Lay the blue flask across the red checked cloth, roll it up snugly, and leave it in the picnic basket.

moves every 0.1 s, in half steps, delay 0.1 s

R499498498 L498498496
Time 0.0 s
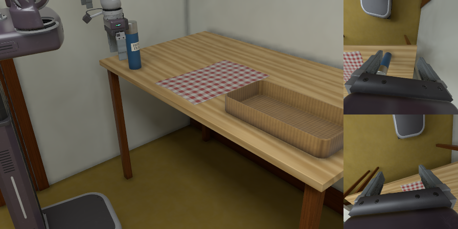C528 R443601553500600500457500590094e424478542 L389583685499600500457500590094e369473644

L506506495507500496500
L519520488515500490500
R498500496 L536538482527500482500
L549550478538498472500
L551554477540496469500
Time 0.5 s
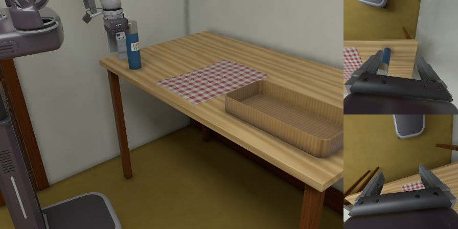C528 R443601553500600500457500590094e424478542 L397592682512598518456489589094e372474642

L547550479538498468500
L547546479534498465500
L550550480531498460500
L551556481535498454500
L550560480536498446500
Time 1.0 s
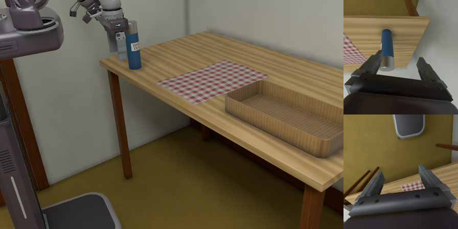C528 R443601553500600500457500590094e424478542 L410606678541578548447478582094e383492645

L546560480534498443500
L539560480531498440500
L530558480531498440500
L522558480528498439500
L515558481525500438500
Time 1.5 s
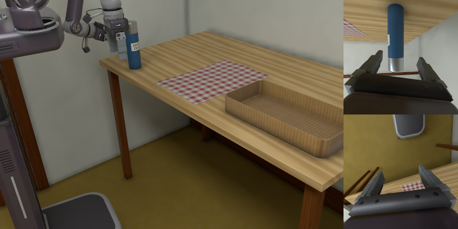C528 R443601553500600500457500590094e424478542 L420623673569532565435487575094e393537646

Re501500502 L508550485522502445500e456652453
L501538488515502459500
L496520493510500475500
L497510495504500489500
hold
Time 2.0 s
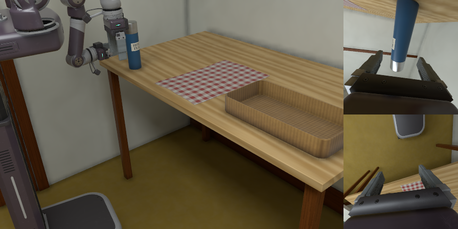C528 R443601553500600500457500590094e424478542 L421632671574500567433500574094e387564639

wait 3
L497498499
hold
L496496497
hold
hold
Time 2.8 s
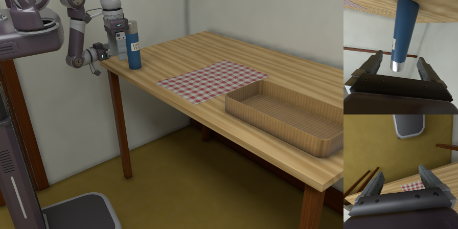C528 R443601553500600500457500590094e424478542 L421631671574500567433500574094e386563639

hold
L510502506
L521508516
L537512529
L547516537500502500500
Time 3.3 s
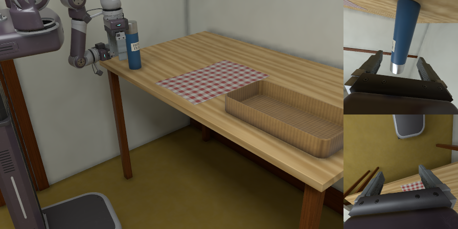C528 R443601553500600500457500590094e424478542 L426633674574500567433500574094e388565639

L551512539
L546508539
L543504537
L539502534
L531500527
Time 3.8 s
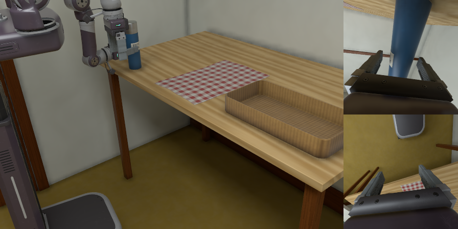C528 R443601553500600500457500590094e424478542 L439636685575500566434500575094e391567642

L520498517500500500500
L508498507
hold
hold
L497498499500500500460
L499498498500500500460
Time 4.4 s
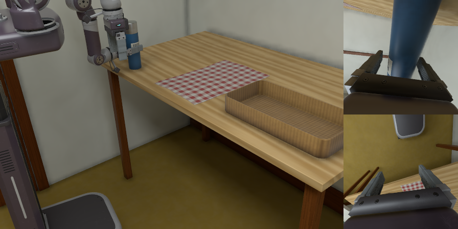C528 R443601553500600500457500590094e424478542 L442636688575500566434500575094e391568643

L499498498500500500460
L499498498500500500490
L499498498500500500490
L499498498500500500490
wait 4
R499498498500488500500 L499484498
R497498499500476500500 L499468498
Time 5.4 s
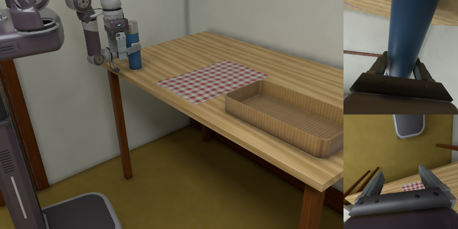C528 R443601553500600500456500590094e424478542 L442636688575500566434500575066e391567643

R497498499500460500500 L507444496501502502500
R496498497500444500500 L516432492500504509500
R496498497502436499500 L544442485501510524500
R495500498502436499500 L572466473502518539500
R495504498500438500500 L585484460503524550500
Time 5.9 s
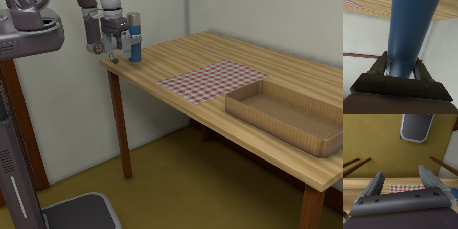C528 R443601554500600500421500561094e424477542 L448624686578512562439491578066e397547642

R494512496500436500500 L586492448503528555500
R488522495500436500500 L577496439503530556500
R484532490500436500500 L567498433504532554500
R479538488500436500500 L557500427503536552500
R479542488500438500500 L550502421503538550500
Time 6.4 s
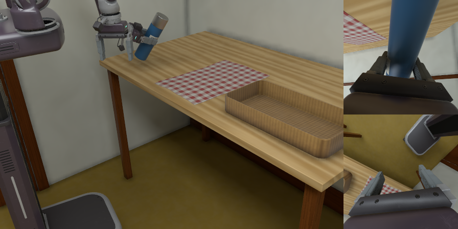C528 R440607553500600500400500505094e428483545 L469625671575552542474465590066e406528635

R479544488502442499500 L542504419504540549500
R479544488502448499497 L535508418506542548500
R479542488500462500500 L525508416505544547500
R479542488500476500500 L517510413503544546500
R479542488 L510512412502544544500
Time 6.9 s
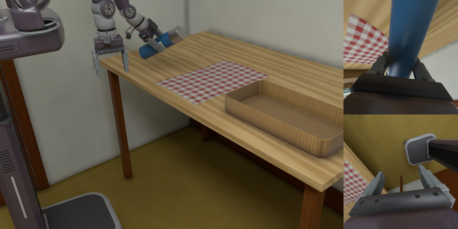C528 R435619550500600500408500460091e427494545 L479628649554582519528461588066e414521625

R479542488502498499500 L507514411503546541500
R479542488 L500518411503548541500
R479542488500498500500 L495520409501548542500
R480542487 L490520413500546540500
R481540489 L487518419499544538500
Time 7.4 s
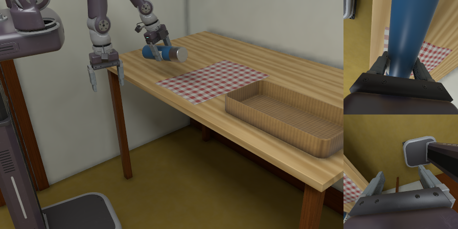C528 R430631547499600500410499457091e429506546 L480634626520598504575482563066e422526615

R483530493 L487514437497536530500
R488518495 L490510458496524520500
R492508497499500498500 L492504479498512510500
L496500496
Re447502461
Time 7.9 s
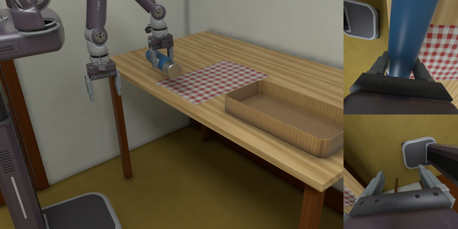C528 R428638546500600500410500457091e430511548 L477637614500600500590500543065e425534610

hold
Re448502459
hold
hold
R497500499
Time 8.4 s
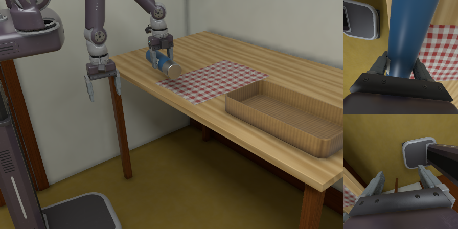C528 R428638546500600500410500457091e428511547 L477638614500600500590500543065e425534610

B505498501
B513496503
B522493505
B530490507
B538486509
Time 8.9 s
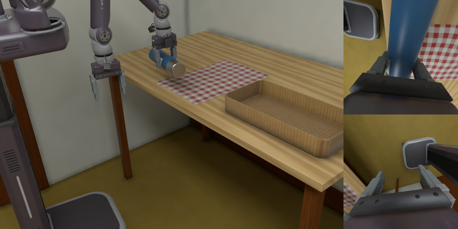C528 R436638548500600500410500456091e437511549 L485637617500600500589500545065e433534612

B545484511
B551483512
B556482513
B560480514
B563479515
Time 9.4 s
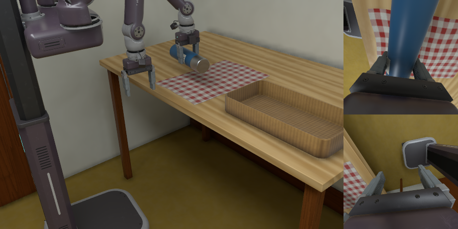C528 R466638555500600500412500452091e467511556 L512638627500600500587500549065e459534619

B564479515
B563479515
B561479515
B558480514
B554482513
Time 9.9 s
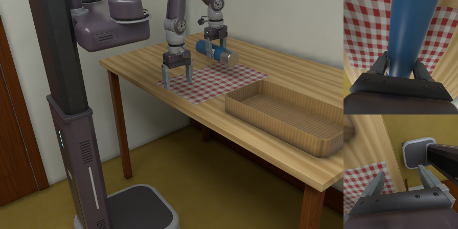C528 R501638566500600500415500447091e502511567 L543638640500600500584500554065e491534629

B548484511
B542486510
B535488508
B526491506
B517494504
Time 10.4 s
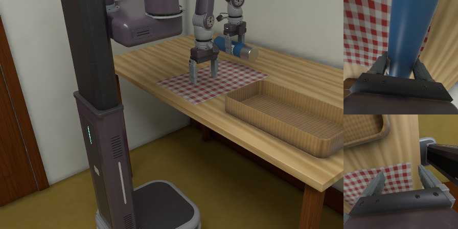C528 R523638574500600500417500444091e523511575 L562638649500600500583500556065e510534637

B508497502
hold
hold
hold
hold
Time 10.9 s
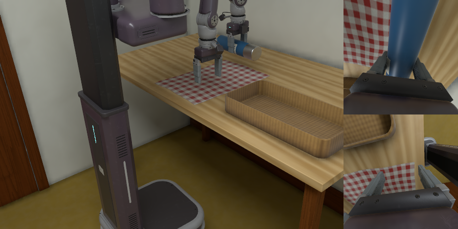C528 R524638575500600500417500444091e525511576 L563637650500600500582500557065e512534638

hold
hold
hold
hold
R496502502 L485500492
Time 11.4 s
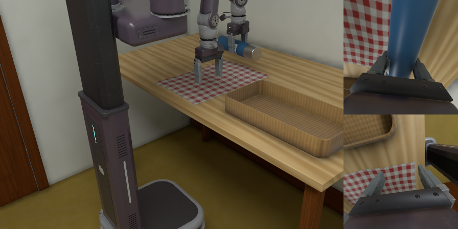C528 R525638575500600500417500444091e525511576 L564638650500600500582500557065e512534638

R497506504 L471510486
R496512504 L452522475
R495514507 L441530467
R493516508 L432534462
R493518508 L431534461
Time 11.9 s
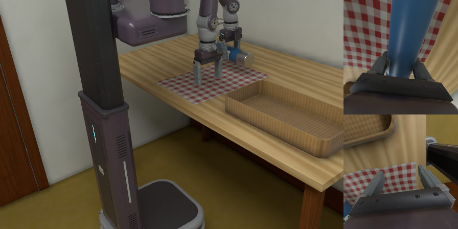C528 R524642577500600500417500444091e525515578 L552645643500600500582499557065e510531635

R494518510 L429534461
R494516510 L432534462
R493516508 L436534465
R494518510 L447532470
R496518509 L463528480
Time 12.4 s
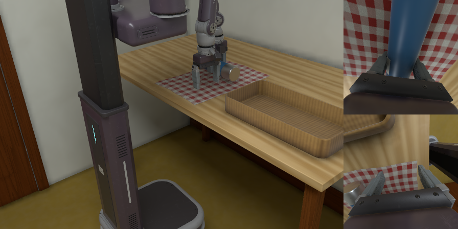C528 R523647579500600500417500444091e524520582 L535656634500600500582500557065e508533629

R495516507 L482522491
R495512507 L494516496
R496508504 L497508499
L497500499
hold
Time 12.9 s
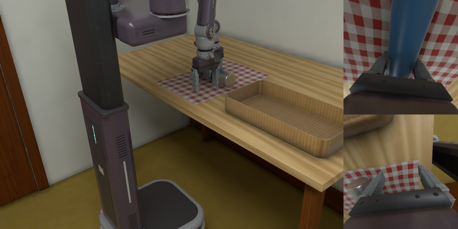C528 R522650581500600500417500444091e524523583 L533660632500600500582500557065e508537629

hold
hold
L498498501
R497498499
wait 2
R497498499
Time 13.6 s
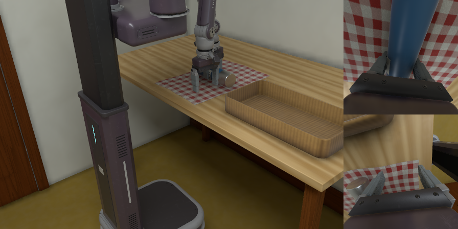C528 R522650581500600500417500444091e524523583 L533660632500600500582500557065e508537629

hold
L497502499501500502513
L497498499
R497498499 L497494499502500499511
hold
L498494501
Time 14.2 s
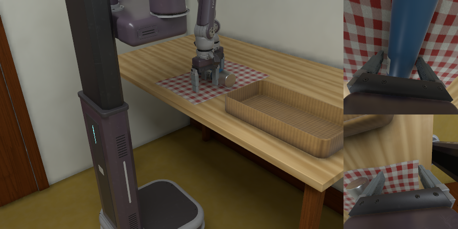C528 R522650581500600500417500444091e524523583 L533660632500600500582500557089e508537629

L498480501
L497462499
L493438499
L485424501
L461434506
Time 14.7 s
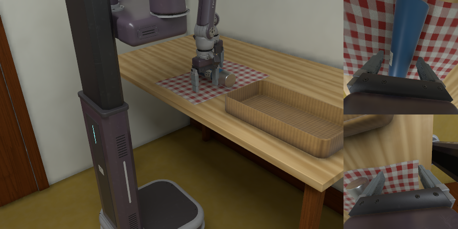C528 R522650581500600500417500444091e524523583 L532648632501600501582499557089e506525629

L434452511
L414474511
R498498501 L406490513
L402500513e470490520
R498498501 L401508511
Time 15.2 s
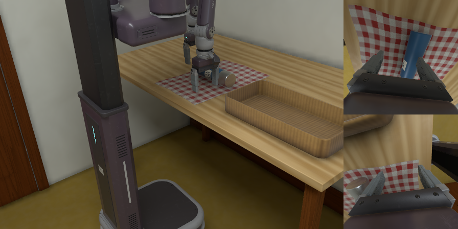C528 R522650581500600500417500444091e524523583 L510642635501600500582499557089e499515633

R494502505 L403516503
R490504512 L411524497
R489506514 L432526494
R489506514 L453524490
R491506513 L465522488
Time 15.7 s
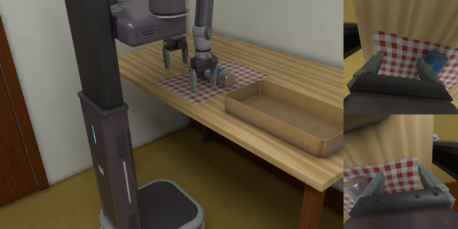C528 R520651584500600500417500444091e521525586 L490648635500600500582500557089e494520635

R491506513 L466520490
R490516512 L466528490
R489532514 L470544488
R490538512 L478548487
R493534508 L490540489
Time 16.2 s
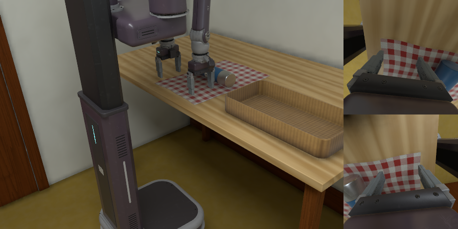C528 R518658588500600500417500444091e519531590 L483658632500600500582500557089e495531634

R496522502 L496524493
R497510499 L498508496
Le451492486
hold
hold
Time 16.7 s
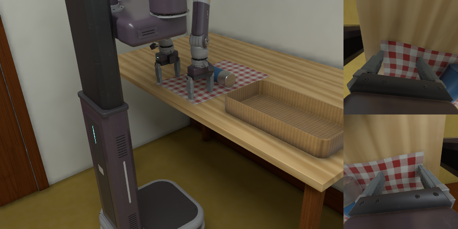C528 R517661588500600500417500444091e518534590 L482661631500600500582500557089e495535633

R499500498 L500502500
R499504498 L500506500
R496510497 L500512500
R496514497 L500514500
R496512497 L500512500
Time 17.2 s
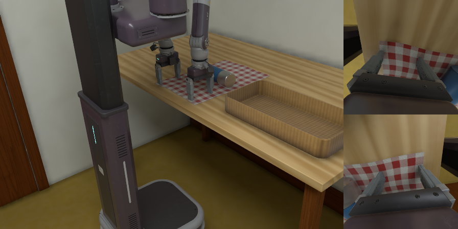C528 R517663588500600500417500444091e518536591 L483663631500600500582500557089e495537634

R496506497 L497508499
R496506497
R497506499500500500497
R500500500 L500500500500500500500
hold
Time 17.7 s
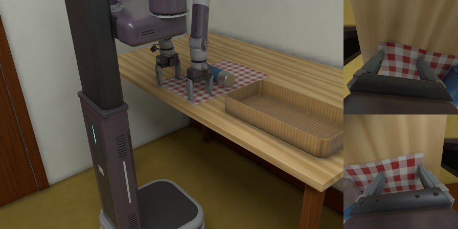C528 R517663588500600500417500444088e518537591 L482664631499600500583501556089e495538634

R500500500 L500500500
hold
R500500500
hold
R501502502500500500497 L501500502500500500495
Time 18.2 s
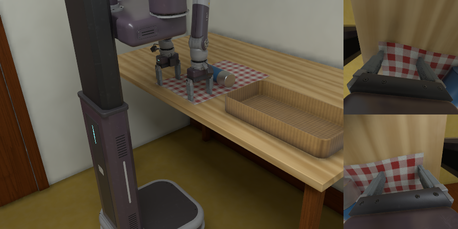C528 R517663588500600500417500444088e518537591 L482664631500600500582501557090e495538634

R506502504 L506502504502500499500
R510504506500500500490 L509504504501500497490
R511504508 L513502507501500497500
R512504510502500499490 L513502507501500497490
R500502500500500500500 L497500499500500500500
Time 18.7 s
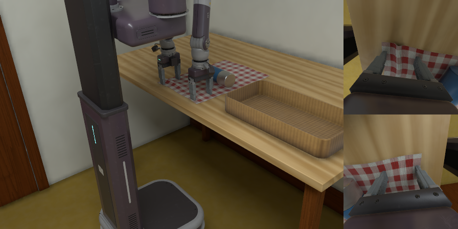C528 R518663589500600500417500444065e519537591 L484664633500600500583500556065e496537635

hold
hold
R500500500
hold
R500500500500500500490 L500500500500500500490
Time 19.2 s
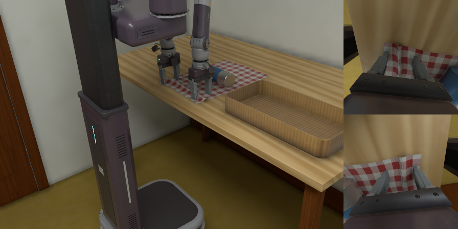C528 R518663589500600500417500444065e519537591 L484664632500600500583500556065e495537635

R510500506503500496500 L509500504503500496500
R520500513505500493490 L519500511505500493490
R514500511507500492500 L516500510507500492500
R504502503505500493484 L506500504505500493484
R496502497 L496502497
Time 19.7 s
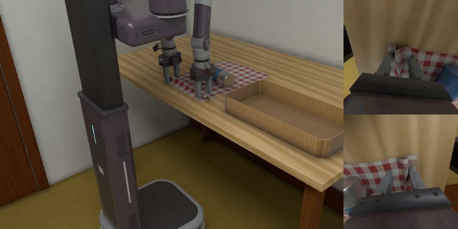C528 R520663590504600503417505444030e519536590 L486664634504600503582495556029e495537634

R493502495501498497484 L490502494501500497490
R489504492 L487502491501500497490
R487504491501500497493 L487502491500500500491
R487504491500500500493 L487504493500500500491
R488504490500500500495 L488502495500500500494
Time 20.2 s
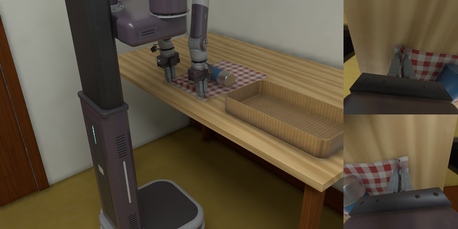C528 R519663589506600504418507443010e517537591 L484664633506600504582493556012e495538633

R492504493500500500495 L491502496500500500494
L494504496500500500495
L494504496501500502495
L495504498
hold
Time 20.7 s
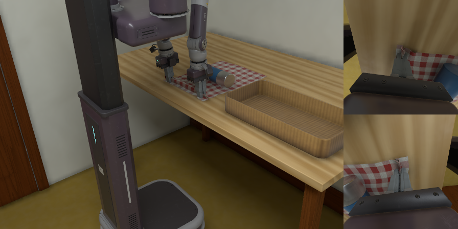C528 R518663589506600505418507443008e517537591 L484664632506600504582493556003e495538632

hold
R497490495496500504500 L497490499497500504500
R500474496495500507500 L498472501495500507500
R506452504495500507500 L504448504496500509500
R510434506495500507500 L511430508495500507500
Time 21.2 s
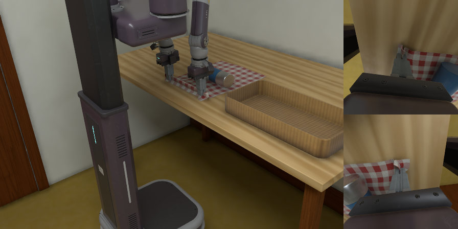C528 R519658589502600502418503443003e518531590 L485658633502600501582497557003e495531634

R517428512 L515426513
R524430517 L524426517499500503500
R531434522 L531430522
R538438526 L538436528
R545446531 L545444531
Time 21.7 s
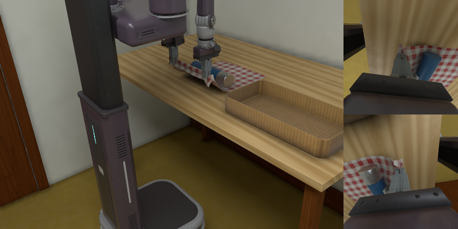C528 R526640594500600501418501443003e521513587 L492639638500600500582500557003e492511638

R551452535 L551452535
R554462538e510482493 L557462539e507468519
R558472540 L561470541
R561484541e532498515 L563484542e505494511
R561496541 L564496544e512512519
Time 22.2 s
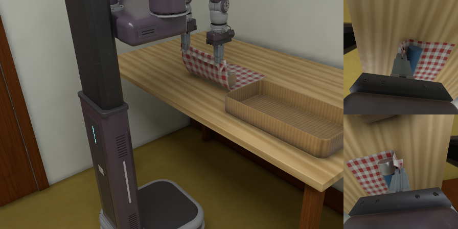C528 R541631605500600500418500443003e526508586 L508630649500600500582500557003e492505642

R558510540 L562508543e528522524
R554518538 L557518539
R546526530 L550528533
R538532526 L540534527
R529536522 L530538521
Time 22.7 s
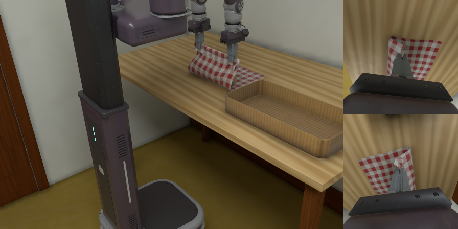C528 R555636614499600500418500443003e534517590 L523636659499600500582501557003e499513648

R523540515 L524544517
R517542512 L520546513
R513544509 L513548507
R511540508 L506542504
R507534505 L504534503
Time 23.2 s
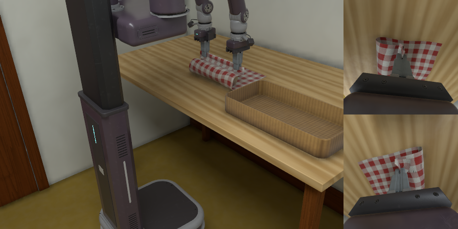C528 R561648618500600500418500443003e537530593 L527649662499600500582501557003e502527650

R504524504 L503524501
R503516501500500500508 L502516499500500500508
L502508499
R500502500500500500520 L500502500500500500517
R504498503 L504496503
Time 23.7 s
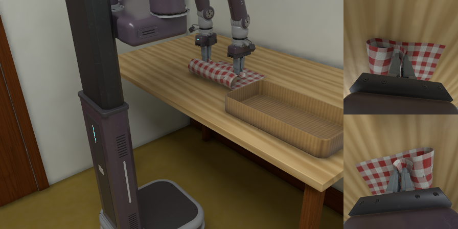C528 R562652619499600500418499443028e538534594 L528653663499600500582501557028e503531651

R504492503 L504492503
R504478503 L504478503
R501464502 L501464502
R495452498 L496452496
R485448492499500498515 L487448488500500500516
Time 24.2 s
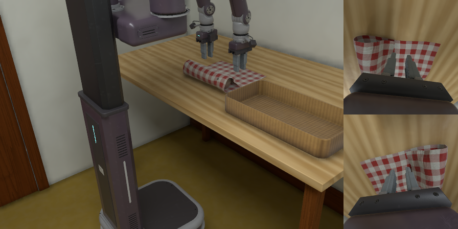C528 R562646619500600500418500443028e537528593 L529646663500600500582501557028e502525650

R462456481 L468456471
R437468469500500500521 L449470452500500500520
R419486458 L433486437
R406500455501500502516 L424498428500500500517
R403508452 L422506425
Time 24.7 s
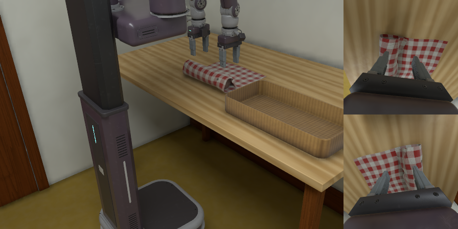C528 R545639611501600501418501443080e529517592 L516640650500600500582500557080e499514643

R408508454498500501500 L427510429
R426506463 L441508444
R448504477 L459504462
R474502488 L479502481
hold
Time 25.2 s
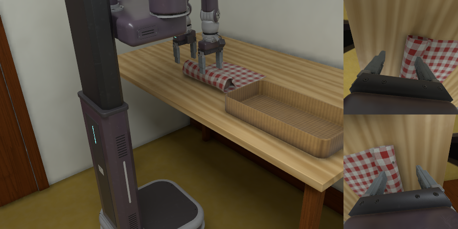C528 R529641603500600500418500443080e521515592 L502642638500600500582500557080e497514636

hold
hold
hold
hold
hold
hold
